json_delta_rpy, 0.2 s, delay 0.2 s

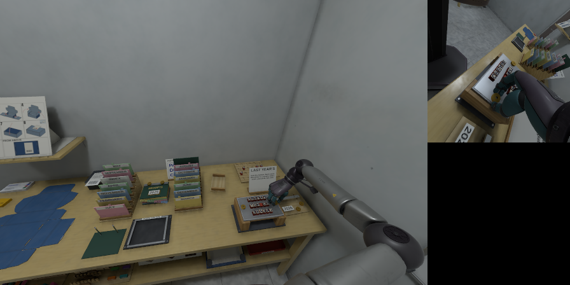R 477 -220 107, 0 0 -100, -20 98 0, 20, tips 14 29 125, 24 64 126, 6 64 126, -10 40 66, -21 39 59. Base. Camera 31 145 785, 84 -6 -54, -7 -100 0

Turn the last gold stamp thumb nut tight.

{"arm": {"rotation": {"roll": 0.1, "pitch": 0.0, "yaw": -1.0}, "grip": 0.01, "thumb": {"thumb_x": 1.9, "thumb_y": 9.4, "thumb_z": -4.8}, "index": {"index_x": -1.2, "index_y": -5.5, "index_z": -2.2}, "middle": {"middle_x": -1.0, "middle_y": -4.5, "middle_z": -2.2}, "ring": {"ring_x": 0.0, "ring_y": 0.0, "ring_z": -1.0}, "little": {"little_x": 1.0, "little_y": 0.0, "little_z": -1.4}}}
